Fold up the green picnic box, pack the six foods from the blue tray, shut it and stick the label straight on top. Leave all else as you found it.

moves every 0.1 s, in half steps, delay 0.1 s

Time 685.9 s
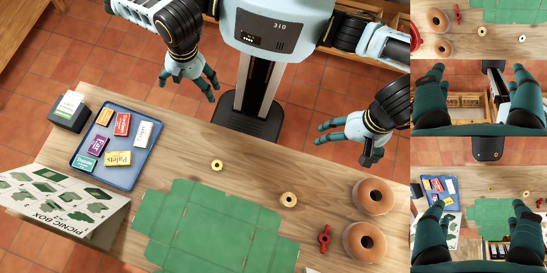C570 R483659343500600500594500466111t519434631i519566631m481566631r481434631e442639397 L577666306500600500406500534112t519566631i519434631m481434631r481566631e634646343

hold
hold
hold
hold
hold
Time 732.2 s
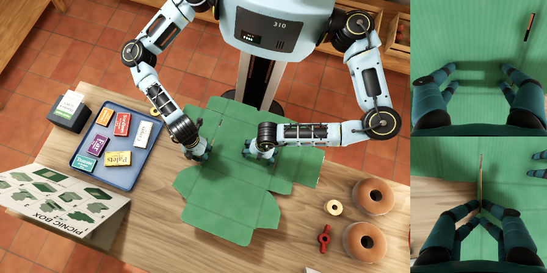C570 R485755326518598493594481472001t518493631i519511632m481509631r481494631e437703396 L540771330500600500594500465079t518547631i519452631m481453631r481547631e613692328

Rt500477500i500521499m500520500r500478500
Rt500481500i500516499m500517500
Rt500489500i500510499
hold
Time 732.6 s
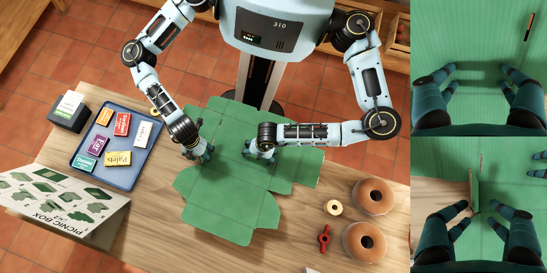C570 R485755326518598493594481472038t518473631i519527631m481526631r481475631e437703396 L540771330500600500594500465079t518547631i519452631m481453631r481547631e613692328

hold
R498486501
R494464502
R491444516499502496500i500499500
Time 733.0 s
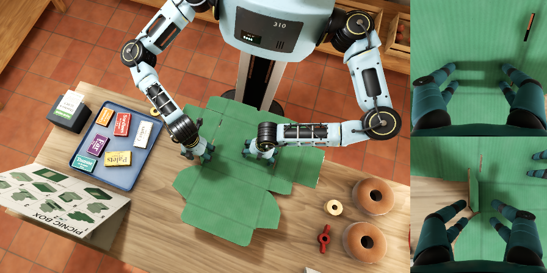C570 R485754327518598493594481472041t518472631i519529631m481528631r481472631e437703396 L540771330500600500594500465079t518547631i519452631m481453631r481547631e613692328

R490438536498502490500
R493448567494504479500
R496466593491506469500
R502482614488508462500
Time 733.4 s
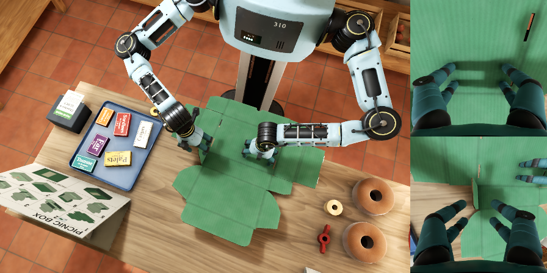C570 R484744333525596490592473471040t518472631i519528631m481529631r481472631e432701401 L540771330500600500594500465079t518547631i519452631m481453631r481547631e613692328

R503492625489508457500
R504496622489508457500
R506496609490508461500
R504496581493506470500
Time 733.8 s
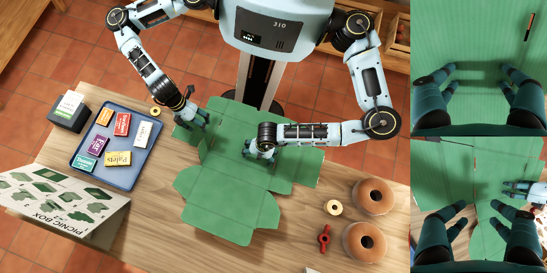C570 R484743353545587481582451470040t518472631i519528631m481529631r481471631e422698426 L540771330500600500594500465079t518548631i519452631m481453631r481547631e613692328

hold
R502500518499500492500
hold
hold
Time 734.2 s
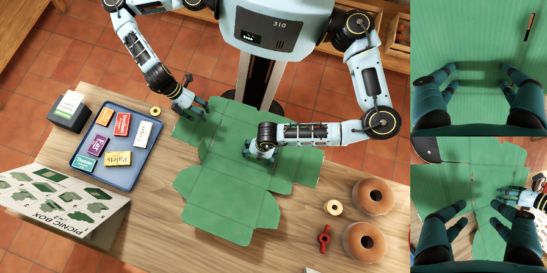C570 R485742361553582478576442470040t518472631i519528631m481529631r481471631e420691440 L540771330500600500594500465079t518548631i519452631m481453631r481547631e613692328

hold
hold
R499500498 L502516499 B499501500
R494500496 L497516497 B497503500
R489500493 L492516496 B496504500
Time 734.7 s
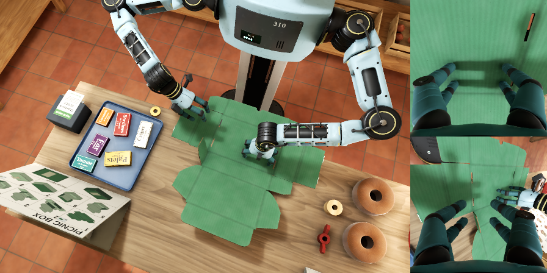C570 R485742361554582478576442470040t518472631i519528631m481529631r481471631e420691440 L540771330500600500594500465079t518548631i519453631m481453631r481547631e613692328

R486500492 L489516493 B494506500
R481500488 L484516491 B492508499
R476500486 L481516488 B491509499
R475498486 L479516489 B490510500
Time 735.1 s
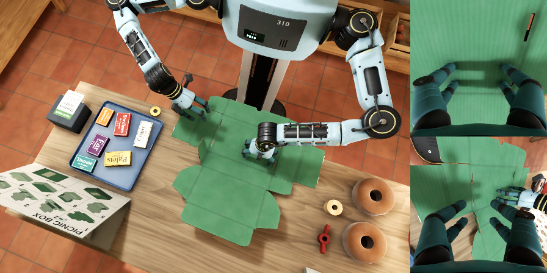C570 R485742361554582478576442470040t518472631i519528631m481529631r481471631e423690442 L540771330500600500594500465079t518547631i519452631m481453631r481547631e613692329

R470498483 L474516488 B489511500
R470498481 L474516486 B489511499
R470498483 L474516486 B489511499
R468500484 L474516486 B489511500
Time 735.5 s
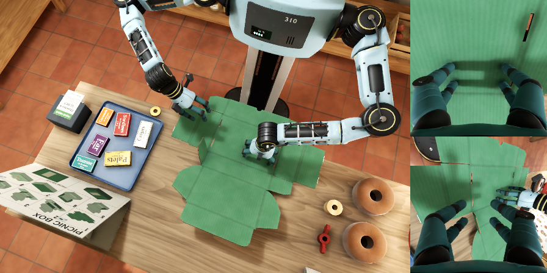C570 R485742361554581478576442470040t518472631i519528631m481529631r481471631e429690444 L540771330500600500594500465079t518546631i519451631m481452631r481547631e613693331

R470500483 L474516488 B489510500
R473500484 L479516489 B491509499
R478500487 L482516492 B492508499
R481500488 L485516493 B494507500
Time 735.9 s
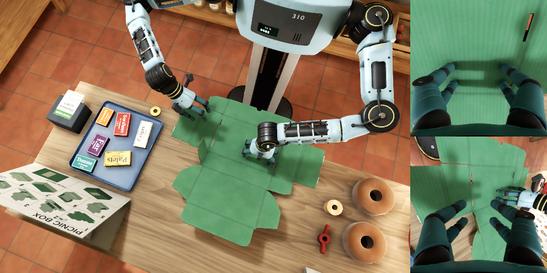C570 R485742361554581478576442470040t518472631i519528631m481529631r481471631e434691446 L540771330500600500594500465079t518546631i519451631m481452631r481547631e613694334

R486500492 L490516495500500500500 B495505500
R492500495 L497516497
hold
hold
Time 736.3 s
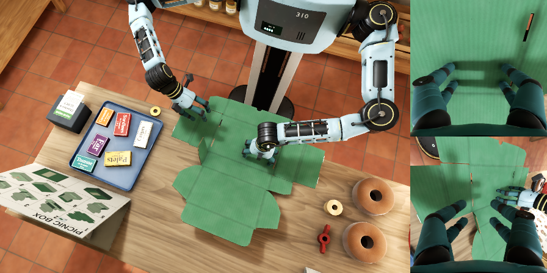C570 R485742361554582478576442470040t518472631i519528631m481529631r481471631e437691447 L540771330500600500594500465079t518547631i519451631m481452631r481547631e613694335

hold
hold
L502500499500500500500
hold
R502500499e500496500 L502502499e498496501
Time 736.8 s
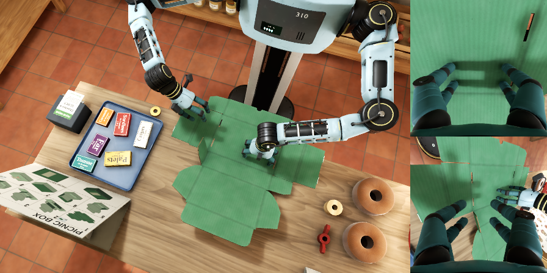C570 R485742361553582478576442469040t518472631i519528631m481529631r481471631e437691447 L540771330500600500594500465079t518547631i519452631m481453631r481548631e613694335

R503500501e502490499 Le497492503
Re501484497 Le495488504
Re503480497 Le493486505
Re502476495 Le491482505
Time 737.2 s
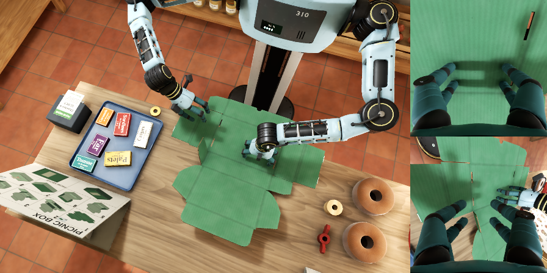C570 R485742360554582478576442469040t518472631i519528631m481529631r481471631e437690447 L540771330500600500594500465079t518548631i519452631m481452631r481548631e613693335

Re504474494 Le490478508
Re504470494 Le488476509
Re506470493 Le487476511
Re506468493 Le487474511
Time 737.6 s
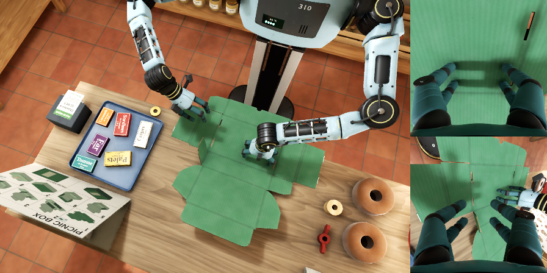C570 R485742360554581478576442469040t518472631i519528631m481529631r481471631e438685446 L540771330500600500594500465079t518548631i519452631m481452631r481548631e612689336

Re506468493 Le485472512
Re507468491 Le483472513
Re507468491 Le483472513
Re507470491 Le484474514
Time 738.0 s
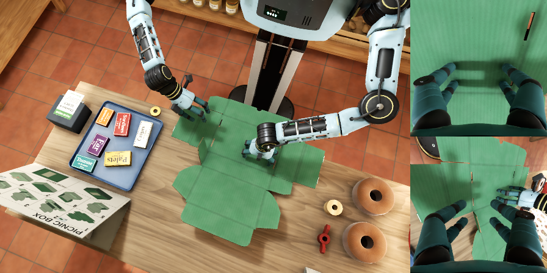C570 R485742360554581478576442470040t518472631i519528631m481529631r481471631e439680445 L540771330500600500594500465079t518548631i519452631m481452631r481548631e610685338

Re508472493 Le485476512
Re506476493 Le485480512
Re506480493 Le487484511
R501498502e504484494 Le491488510
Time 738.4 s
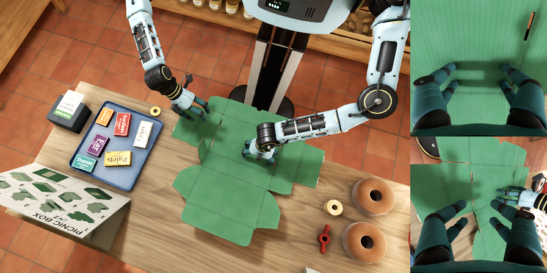C570 R485742360554581478575442470040t518472631i519528631m481529631r481471631e440675444 L540771330500600500594500465079t518548631i519453631m481452631r481548631e607680340

Re504490494 L503500501
hold
hold
hold
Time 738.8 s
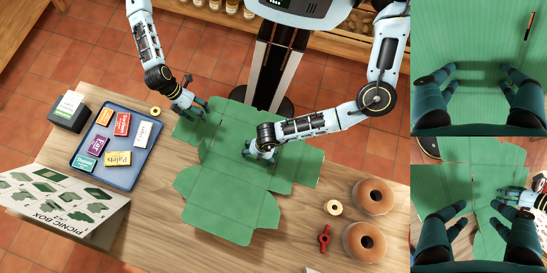C570 R485742361554582478576442470040t518472631i519528631m481529631r481471631e441673444 L540771330500600500594500465079t518548631i519452631m481452631r481548631e606678341

R511504513496516495500 L503504501
R521514528490532491500 L503508501
R535526547486552484500 L503510501
R540534556482564479500 L503514501
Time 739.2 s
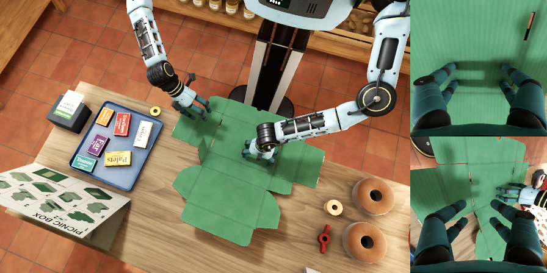C570 R486744363553579470570439464040t518472631i519528631m481529631r481471631e440671447 L540771330500600500594500465079t518548631i519453631m481452631r481548631e606678341

R539532552482564479500 L503516501
R534526545482554481500
R534520539484546485500 L504518500
R539518535486540484500 L504520500
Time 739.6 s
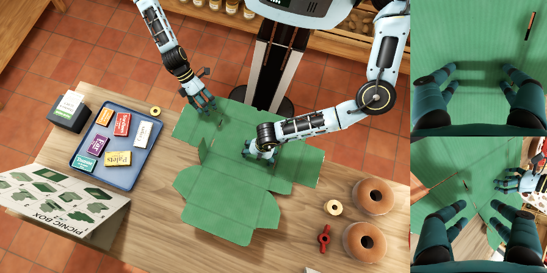C570 R492749370546570445548428450040t518472631i519528631m481529631r481471631e440667456 L540771330500600500594500465079t518549631i519453631m481453631r481549631e606679341

R546520536481536484500
R544524539479536484500
R540530543479538489500
R540536549477540489500
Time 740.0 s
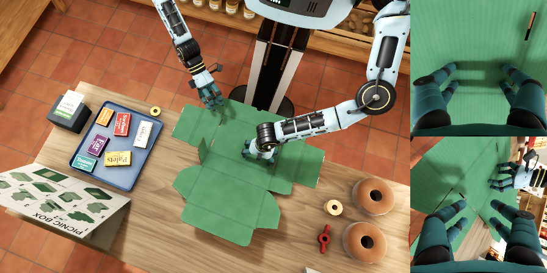C570 R499752376540559429530419450040t518472631i519528631m481529631r481471631e447675468 L540771330500600500594500465080t518549631i519453631m481453631r481549631e606679341

R556546558469544490500
R573556569460546489500
R588560576455550489500e718546570
R597560577453550490500
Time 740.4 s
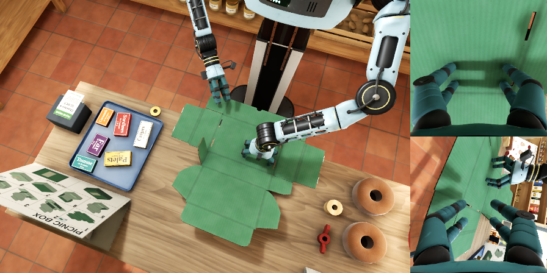C570 R508759386524541412513409461040t518472631i519528631m481529631r481471631e475687489 L540771330499600500594500465080t518549631i519453631m481453631r481549631e605679341

R598560574453550490500
R593560559455546489500
R568556517465534492500
R543548473475520496500
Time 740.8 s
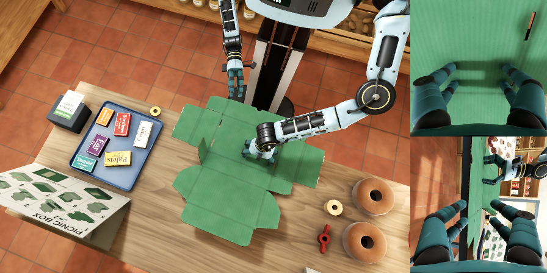C570 R523769398500515401499401485040t518472631i519528631m481529631r481471631e505694491 L540771330499600500594500465080t518549631i519453631m481453631r481549631e605679341

R516534441487510499500
R504522430494504500500
R496512431
R494506438
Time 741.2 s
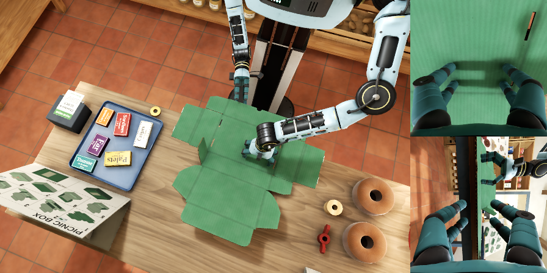C570 R526774390493506400498400494040t518472631i519528631m481529631r481471631e514703478 L540771330500600500594500465080t518549631i519453631m481453631r481548631e605679341

R495502457
hold
hold
hold
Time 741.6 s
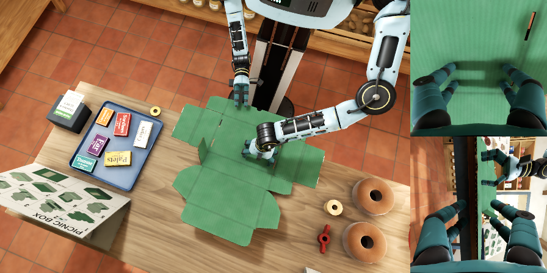C570 R526775383493506400498400494040t518472631i519528631m481529631r481471631e514706474 L540771330500600500594500465080t518549631i519453631m481453631r481548631e605679341

hold
Rt500505500i500495500m500495500r500505500
hold
Rt500505500m500495500r500505500
Rt500505500i500495500m500495500r500505500
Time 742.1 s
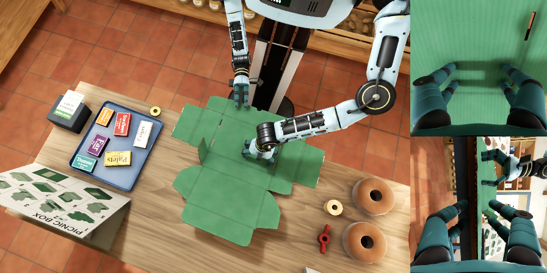C570 R526775383493506400498400494032t518476631i519524631m481525631r481475631e514706474 L540771330500600500594500465080t518549631i519453631m481453631r481548631e605679341

Rt500505500i500495500m500495500r500505500
Rt500505500m500495500r500505500
Rt500505500i500496500m500495500r500505500
Rt500505500i500496500m500495500r500505500
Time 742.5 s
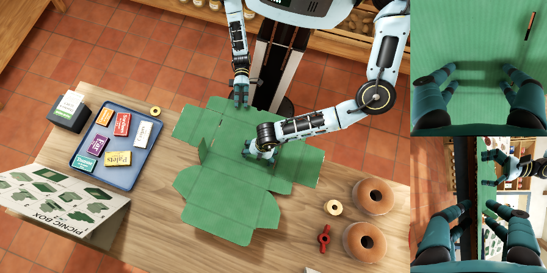C570 R526775383493506400498400494021t518482631i519519631m481519631r481480631e514706474 L540771330500600500594500465080t518549631i519453631m481453631r481548631e605679341

Rt500505500i500496500m500495500r500505500
Rt500505500i500496500m500495500r500505500
Rt500505500i500496500m500495500r500505500
Rt500505500i500496500m500495500r500505500
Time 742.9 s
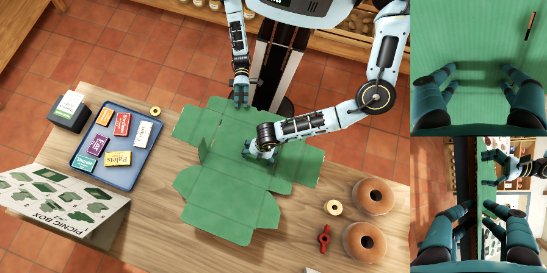C570 R526775383493506400498400494011t518488631i519515631m481514631r481486631e514706474 L540771330500600500594500465080t518549631i519453631m481453631r481548631e605679341

Rt500506500i500496500m500495500r500505500
Rt500501500i500496500m500495500r500505500
Ri500496500m500495500r500505500
Ri500496500m500499500r500505500
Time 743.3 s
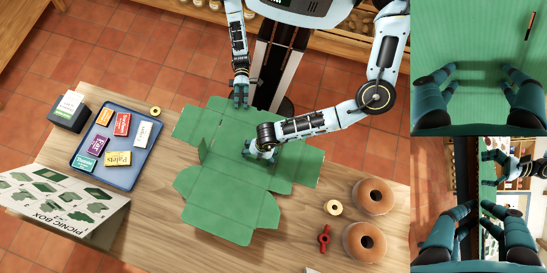C570 R526775383493506400498400494003t518491632i519511631m481509631r481491631e514706474 L540771330500600500594500465080t518549631i519453631m481453631r481548631e605679341

Rt500506498i500496499m500496498r500505498
Rt500510496i500491495m500489494r500511494
Rt500513495i500486493m500484492r500516491
Rt500511495m500484492
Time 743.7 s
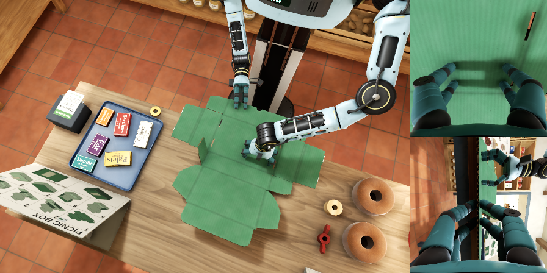C570 R526775383493506400498400494000t518493631i519508630m481508631r481493631e514706474 L540771330500600500594500465080t518549631i519453631m481453631r481548631e605679341

Ri500487493
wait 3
Re518498502
Re532494501
Re544492498
R500494496513500495500 L504522500
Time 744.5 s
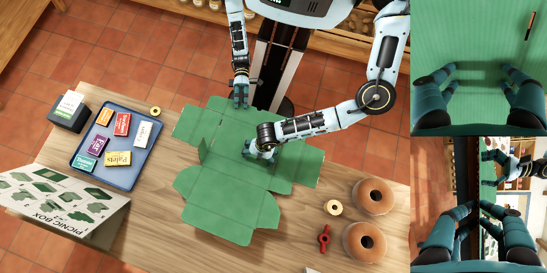C570 R526775383493506400498400494000t518494631i519508630m481508631r481494631e516705474 L540771330500600500594500465080t518549631i519453631m481453631r481548631e605679341

R499480492533500486500e533456554
R498466490552500479500 L504524500
R497456486561500475500
R495454481565500474500
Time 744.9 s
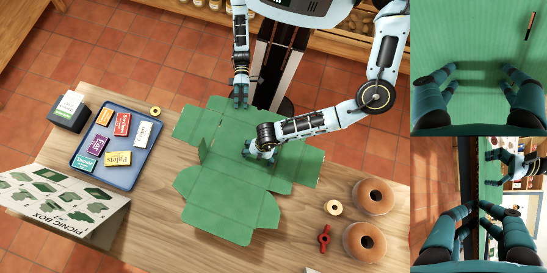C570 R526773383494521402492402480000t518493631i519507630m481508631r481494631e522700481 L540771330499600500594500465080t518549631i519453631m481453631r481549631e605679341

R493454475565500474500i500489495r500513493
R491456471564502472500
R490458467564502472500e511506489
R488462462564502472500
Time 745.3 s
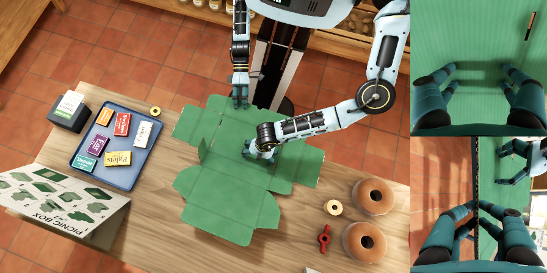C570 R525767381500556417479419445000t518493631i519507629m481507630r481493631e524692488 L540771330499600500594500465080t518549631i519453631m481453631r481549631e605679342

R486468456565500474500
R484472452565500474500
R483476449564500472500e487580381
R482482447567500473500t500512494m500487493e473582359
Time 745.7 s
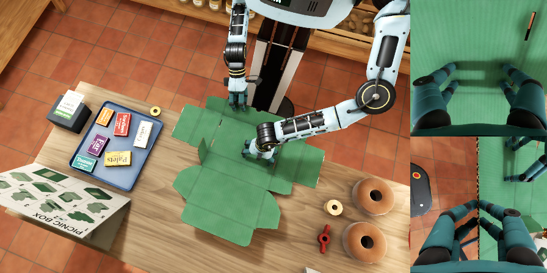C570 R523762376510582443468448420000t518493631i519507629m481506630r481492631e526699480 L540771330499600500594500465080t518549631i519453631m481453631r481548631e605679341

R481488443567500473500e459574340
R480496441567500473500e447560330
R480504441567500473500e446542326
R480512441567500473500e446522328
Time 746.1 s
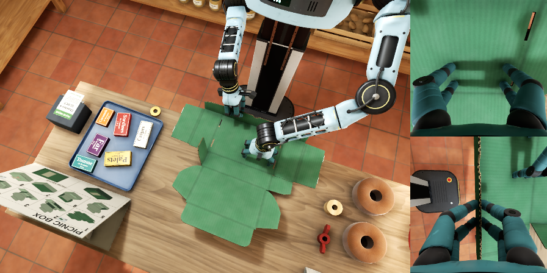C570 R520761370524594477463487408000t518494630i519508630m481506630r481492631e521711457 L540771330499600500594500465080t518549631i519453631m481453631r481548631e605679342

R482518445567500473500i500487493e440504334
R483524449567500473500e436486340
R482530453564500472500
R484534457560500473500
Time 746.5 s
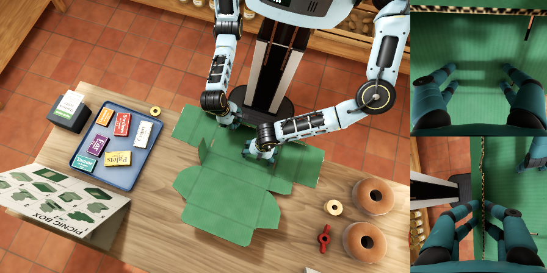C570 R518763363538592513464528411000t518495630i519509630m481506630r481492630e511713429 L540771330500600500594500465080t518549631i519453631m481453631r481548631e605679341

R488534462555500475500t500509496i500485493
R491532469548500480500
R493526477529500487500i500488494r500518492
R496520482513502495500
